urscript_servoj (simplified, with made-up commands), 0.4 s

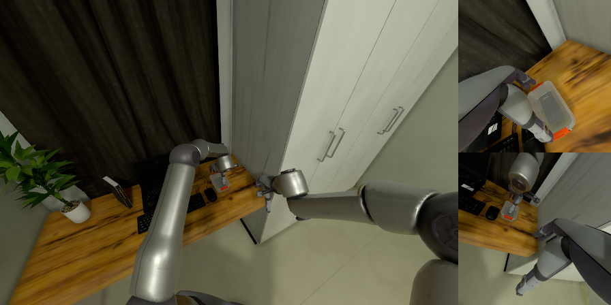R joints -30 38 119 -109 13 97, 492 80 240, 0 0 -100, 83 56 0, 106, tips 16 -12 136, 28 115 137, 6 116 138, -18 116 134. L joints 10 54 71 103 -42 -87, 642 383 92, 2 4 -100, -61 -79 -4, 106, tips 17 12 136, 28 -115 137, 6 -116 138, -18 -116 134. Camera 48 37 803, 72 34 -61, 43 -90 0
right: servoj([-0.5215, 0.6558, 2.0797, -1.9099, 0.2252, 1.6969])
right: rq_move(0)
right: set_thumb([0.016, -0.012, 0.136])
right: set_index([0.028, 0.115, 0.137])
right: set_middle([0.006, 0.116, 0.138])
right: set_ring([-0.018, 0.116, 0.134])
left: servoj([0.1814, 0.9420, 1.2414, 1.8055, -0.7407, -1.5260])
left: rq_move(0)
left: set_thumb([0.017, 0.012, 0.136])
left: set_index([0.028, -0.115, 0.137])
left: set_middle([0.006, -0.116, 0.138])
left: set_ring([-0.018, -0.116, 0.134])

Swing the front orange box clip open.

left: servoj([0.1906, 0.9891, 1.2271, 1.7679, -0.7322, -1.4751])
